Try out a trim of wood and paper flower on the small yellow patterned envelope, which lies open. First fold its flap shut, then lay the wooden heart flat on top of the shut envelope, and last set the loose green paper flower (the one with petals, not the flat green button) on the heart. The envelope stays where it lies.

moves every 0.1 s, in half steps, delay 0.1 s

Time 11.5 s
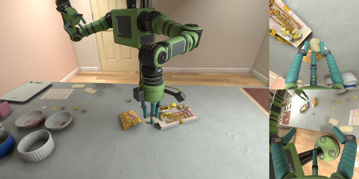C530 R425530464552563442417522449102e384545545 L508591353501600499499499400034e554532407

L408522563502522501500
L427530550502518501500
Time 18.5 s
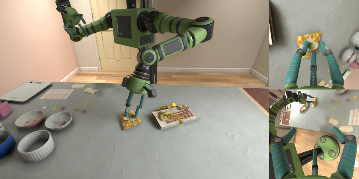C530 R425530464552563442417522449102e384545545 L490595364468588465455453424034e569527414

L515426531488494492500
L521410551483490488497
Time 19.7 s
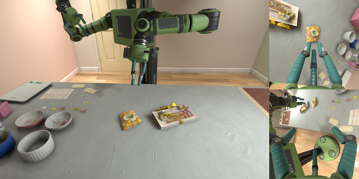C530 R425530464552563442417522449102e384545545 L497570383483584448457447427022e576519419

hold
hold
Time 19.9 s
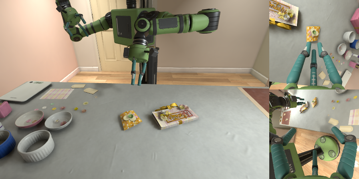C530 R425530464552563442417522449102e384545545 L497570383483584448457447427022e576519419

hold
hold
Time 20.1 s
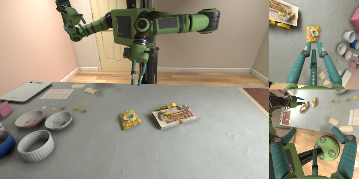C530 R425530464552563442417522449102e384545545 L497570383483584448457447427022e576519419

hold
hold
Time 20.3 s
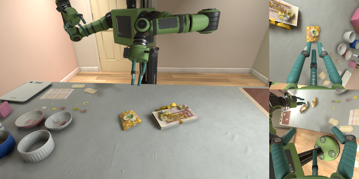C530 R425530464552563442417522449102e384545545 L497570383483584448457447427022e576519419

done
